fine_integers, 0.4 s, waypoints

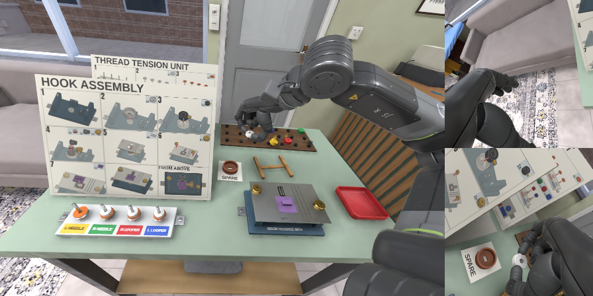R 420 -294 161, 1 0 -100, 99 16 1, 8, tips 18 30 107, 18 63 108, 6 44 66, -10 42 59, -22 41 54. L 418 369 313, 0 0 -100, -100 0 0, 96, tips 15 12 123, 21 -106 124, 4 -106 125, -13 -107 122, -28 -104 102. Base. Head -29 32. Camera 152 -44 415, 65 -41 -64, -48 -88 8
42016,-29359,16144,20256,23840,85,808,1753,3011,10654,1804,6261,10803,642,4378,6646,-1036,4169,5949,-2158,4110,5365,41802,36858,31263,22216,-22192,-39,9600,1507,1198,12309,2109,-10566,12424,399,-10620,12530,-1253,-10688,12155,-2813,-10438,10221,0,0,0,-5051,5597

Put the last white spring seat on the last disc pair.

37653,-18529,18090,20556,23695,17,0,1750,3266,10520,1874,5848,10598,639,4379,6711,-1057,4183,5947,-2109,4111,5343,41783,36921,31255,22213,-22185,-15,9600,1507,1198,12309,2109,-10566,12423,399,-10620,12530,-1253,-10688,12155,-2813,-10438,10221,-6,-5,-2,-5040,5599
